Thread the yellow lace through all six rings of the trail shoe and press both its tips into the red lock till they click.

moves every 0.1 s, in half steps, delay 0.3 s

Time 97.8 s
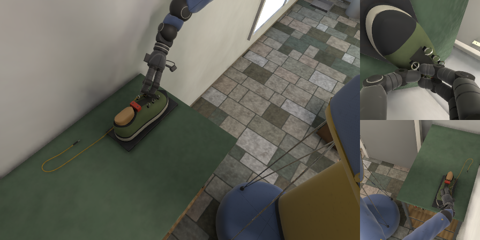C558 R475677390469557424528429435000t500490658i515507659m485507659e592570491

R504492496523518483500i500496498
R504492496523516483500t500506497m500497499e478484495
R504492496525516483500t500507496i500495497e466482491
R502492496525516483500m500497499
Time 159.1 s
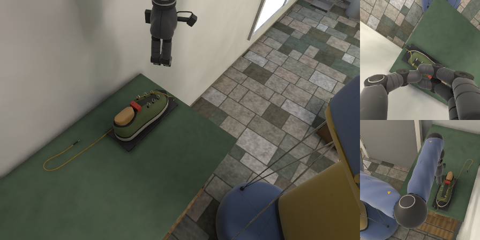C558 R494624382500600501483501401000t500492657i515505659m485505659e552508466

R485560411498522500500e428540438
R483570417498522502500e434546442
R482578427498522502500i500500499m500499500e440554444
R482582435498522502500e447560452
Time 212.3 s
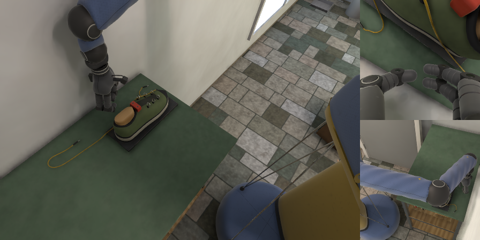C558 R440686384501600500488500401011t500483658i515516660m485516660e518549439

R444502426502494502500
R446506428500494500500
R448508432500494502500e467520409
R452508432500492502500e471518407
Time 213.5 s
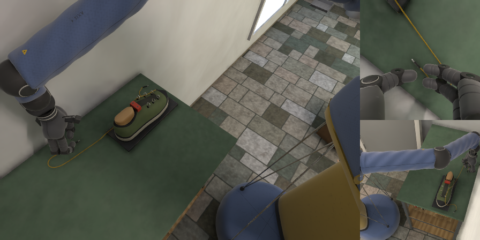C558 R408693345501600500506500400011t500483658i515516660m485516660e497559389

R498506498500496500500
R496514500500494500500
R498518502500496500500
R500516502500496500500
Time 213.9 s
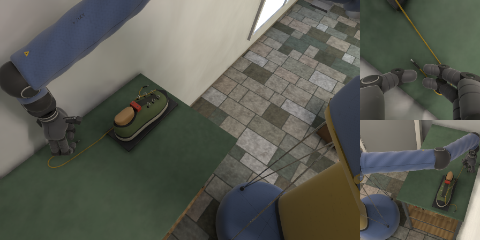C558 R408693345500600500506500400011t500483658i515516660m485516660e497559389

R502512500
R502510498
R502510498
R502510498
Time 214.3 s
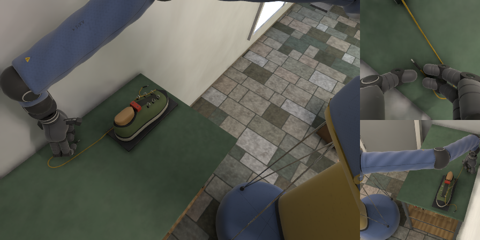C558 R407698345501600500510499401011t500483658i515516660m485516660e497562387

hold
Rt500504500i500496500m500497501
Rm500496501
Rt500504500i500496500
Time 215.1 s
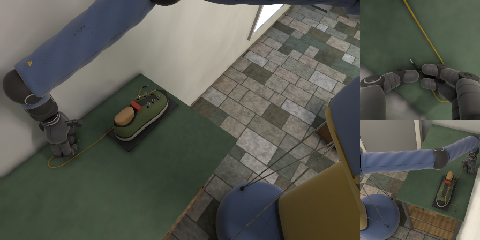C558 R407700345500600499511499401003t500486658i515512659m485512659e497564386

Rt500504500i500495500
Rt500504500i500495500m500502501
Rt500504500
Ri500501500
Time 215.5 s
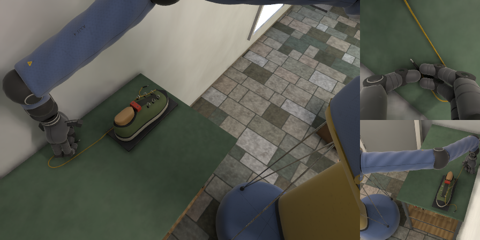C558 R407700345500600500511500401000t500490658i515508660m485511659e497564386

Rt500502498i500497498m500499500
Rm500498500
hold
hold
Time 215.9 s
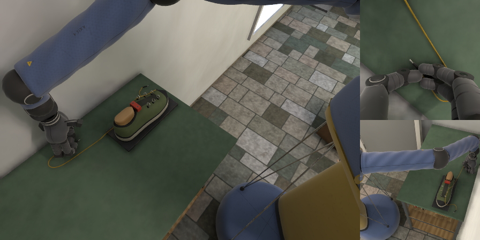C558 R407700345500600500511500401000t500493659i515506660m485512659e497564385

hold
hold
R504496500
R504488500
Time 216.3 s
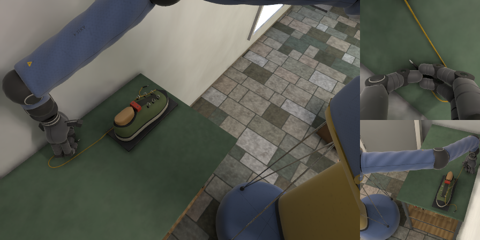C558 R407700345500600500511500401000t500493657i515506659m485510658e497564385

R504478498
R504472498
R504478498
hold
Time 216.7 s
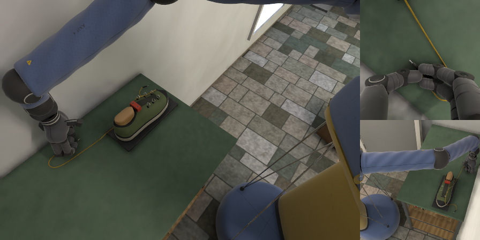C558 R407699345500600500511500401000t500493658i515506660m485510659e497563386

hold
hold
hold
R518480515500510500500
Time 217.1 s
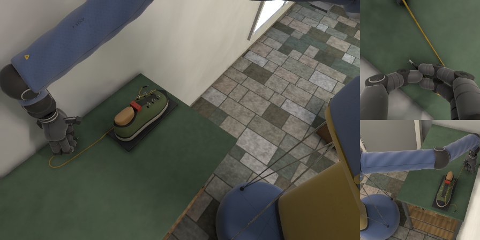C558 R407696345500600500511500401000t500493658i515506660m485510659e497561388

R535462533500522500500e514474558
R548458552500526500500
R556464560500522500500
R560476566500516500500
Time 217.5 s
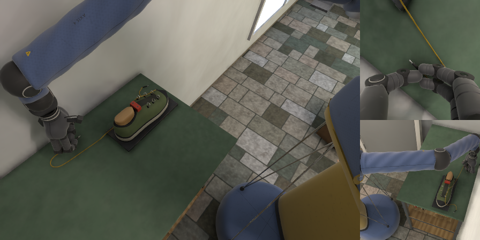C558 R409693348500600500505500400000t500493658i515506660m485510659e497560390

R560484572500510498500
R562486574500506498500
R564484576498506498500e541488585
R566482576498510498500e545486583
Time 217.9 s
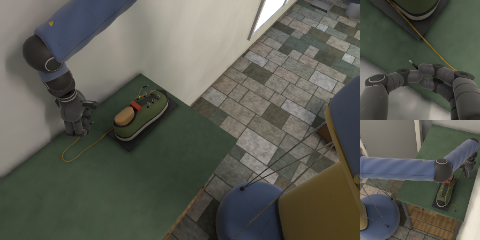C558 R422687361499600500490500400000t500493658i515506660m485510659e504553412

R568480576500512498500e549488580
R566474572500512498500e550490578
R562468564500512500500
R561460548500516498500
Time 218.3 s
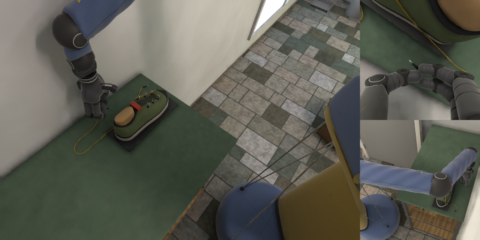C558 R436685378500600500484500401000t500493658i515506660m485510659e514549432

R559448532500520498500
R556444508500520498500e533478535
R556446488500518500500e525476525
R555456472498508504500
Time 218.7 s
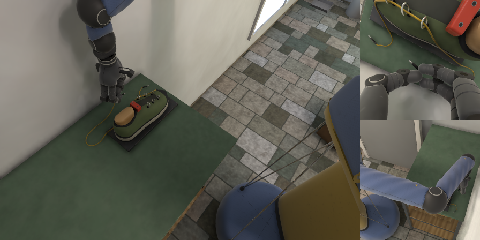C558 R449677391499600500473499404000t500493658i515506660m485510659e526546449

R553470462494496510500
R549478458491488516500
R545484461491482522500
R539488463487474526500
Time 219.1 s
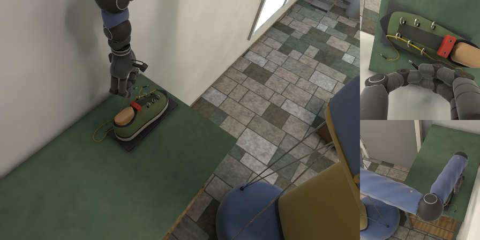C558 R461667388496600498464497407000t500493658i515506660m485510659e535540458

R533490463485468530500
R529494467483468531500
R525498469481468529500e582528557
R517498477475470525500
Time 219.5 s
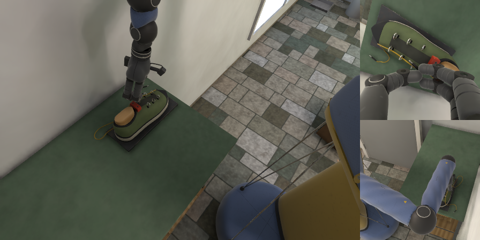C558 R469665379480597489481485403000t500493658i515506660m485510659e546542468

R513498482471472519500
R508500486470474515500
R506502486470474515500
R506502486469472517500
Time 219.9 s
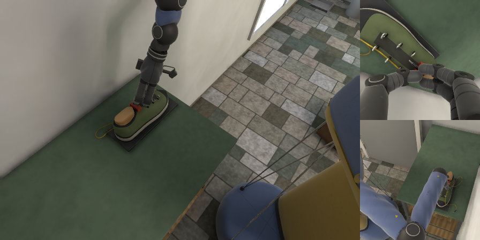C558 R474664373466589469508470405000t500493658i515506660m485510659e561548479

R506502488471474517500
R504500492482484511500
hold
hold
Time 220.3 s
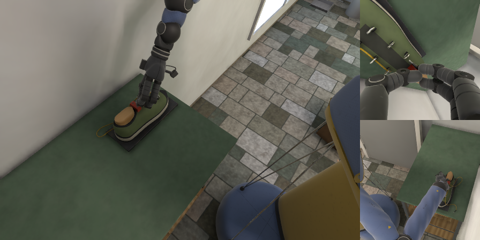C558 R475665369466576445530453417000t500493658i515506660m485510659e575554486

hold
hold
R502500498
R502500496
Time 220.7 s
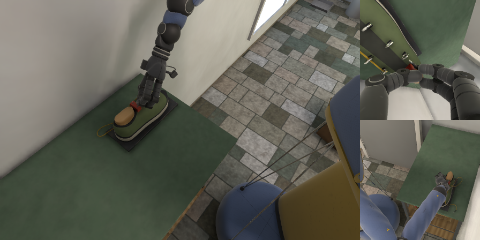C558 R475665369466572439535450421000t500493658i515506660m485510659e578556487

hold
hold
R502498498
hold
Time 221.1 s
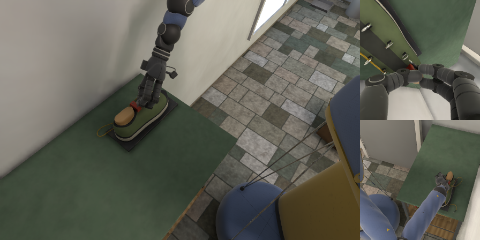C558 R475665369466572439535450421000t500493658i515506660m485510659e578556487

R502500500500502500500
R504502504498506502500
R506504506498508504500
R506506508
R504506506502504502500
R506508506508508504500
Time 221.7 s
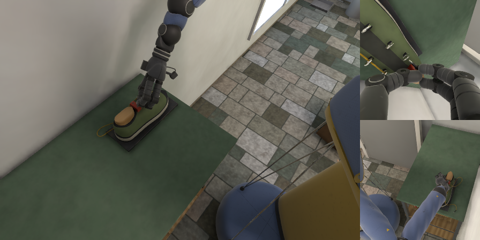C558 R475666369464571440534450421000t500493658i515506660m485510659e579557487

R506506502508508504500e504496502
R506500500504504502500
hold
hold
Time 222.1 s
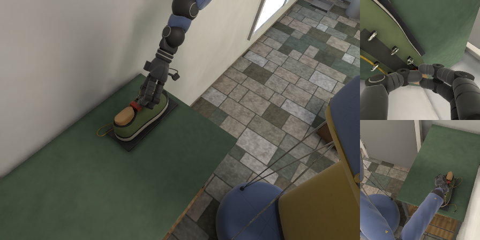C558 R476668371460572443531452418000t500493658i515506660m485510659e581558488

hold
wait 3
R500494498
hold
hold
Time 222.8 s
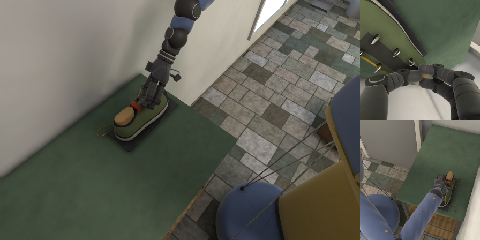C558 R476668372458572445530454417000t500493658i515506660m485510659e581557488

hold
hold
R504502498504506504500
R506504498506510508500
R508504502502504510500
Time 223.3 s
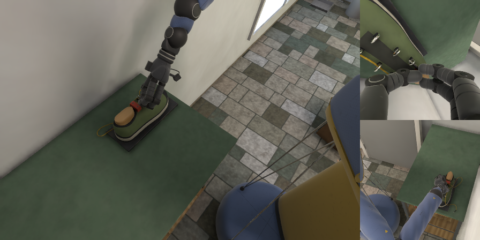C558 R476668372458572445530454417000t500493658i515506660m485510659e581557488

R510502506496496512500
R510502508492490512500
R508502508492490512500
R506500504
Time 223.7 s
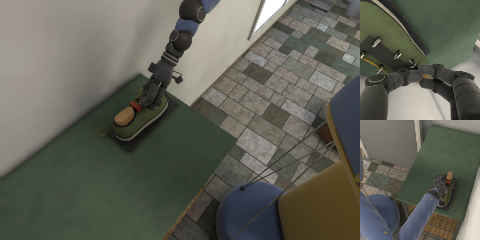C558 R477669372452570447530457415000t500493658i515506660m485510659e583558489

hold
R502498498498500500500
hold
hold
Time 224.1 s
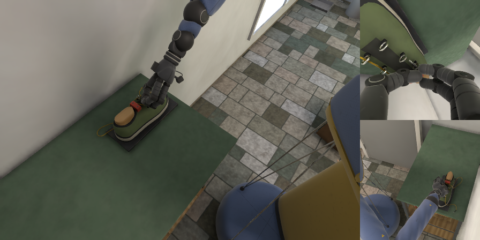C558 R478670374451565442537455419000t500493658i515506660m485510659e588560490

hold
hold
hold
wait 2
R504498500
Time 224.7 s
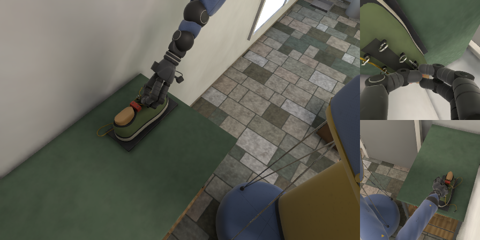C558 R478670374451565441537454419000t500493658i515506660m485510659e588560491

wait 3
Rt500501499i500498499m500501500
Rt500496501i500503500m500503501
Rt500491501i500508500m500506501
Rt500490501i500510500m500506501
Rt500490501
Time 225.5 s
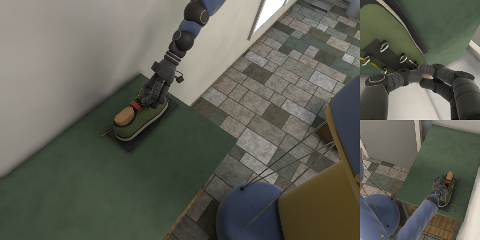C558 R478670374451565441537454419000t500493658i515506660m485510659e588560491

Rt500492501
Rt500494501
hold
hold
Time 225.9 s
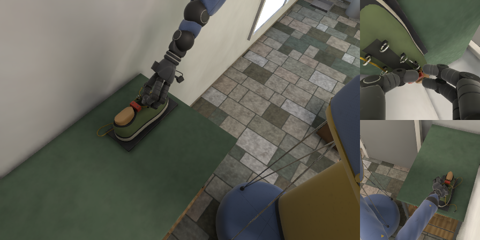C558 R478670374451565441537454419008t500484658i515515660m485516660e588560491

Rt500498502
hold
Rt500499502
hold
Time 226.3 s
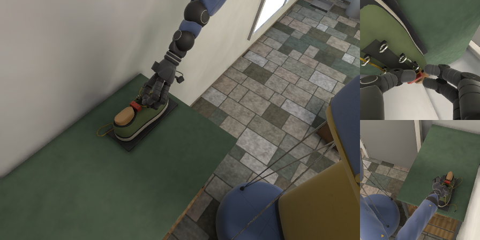C558 R478670374451565441537454419013t500481658i515516660m485516660e588560491

Rt500499501
R500494500t500501499i500499500m500499500
R500488500498502500500t500504498i500497499m500497499
R502480498496504498500t500508496i500495498m500494498
R504476498496506496500t500509495i500493497m500493497
R506476500496506496500t500500501i500500501m500500501
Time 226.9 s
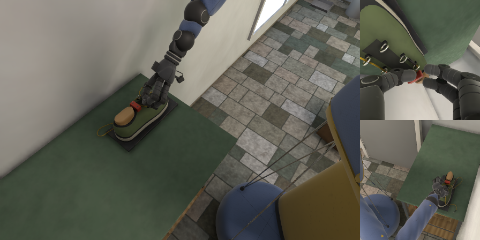C558 R478670374451565442537455419013t500481659i515516660m485516660e588560491

R506478500494508496500
R506482504490514492500i500503502
R508486506484520487500
R510492508475530481500
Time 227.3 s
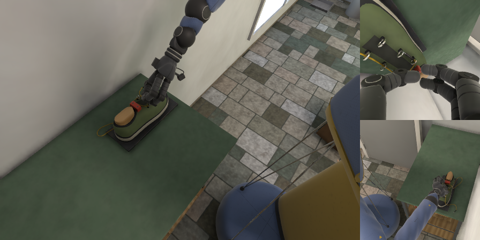C558 R478666374450564442532451419000t500489655i515511658m485510658e591559492

R510498508465542473500
R510504506459548471500e518504505
R510506504459550469500e518508505
R508506506457548469500e522514505
